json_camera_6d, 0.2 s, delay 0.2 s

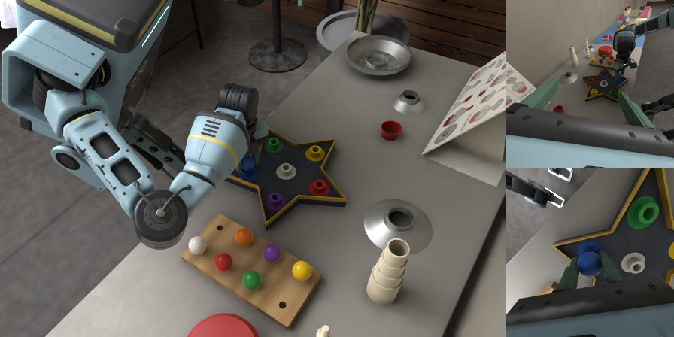R -15 -13 1035, 7 64 76, 89 -39 24, 38. L 179 -428 1016, -9 94 -33, -89 7 44, 110. Base. Camera 838, -8 -65 -76
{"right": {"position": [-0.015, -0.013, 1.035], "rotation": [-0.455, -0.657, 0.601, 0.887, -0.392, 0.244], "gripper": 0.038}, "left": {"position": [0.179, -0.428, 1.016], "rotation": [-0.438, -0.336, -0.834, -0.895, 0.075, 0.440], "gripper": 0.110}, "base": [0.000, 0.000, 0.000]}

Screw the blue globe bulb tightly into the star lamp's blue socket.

{"right": {"position": [-0.015, -0.013, 1.035], "rotation": [-0.825, -0.389, 0.410, 0.560, -0.658, 0.503], "gripper": 0.049}, "left": {"position": [0.179, -0.428, 1.016], "rotation": [-0.438, -0.336, -0.834, -0.895, 0.075, 0.440], "gripper": 0.110}, "base": [0.000, 0.000, 0.000]}
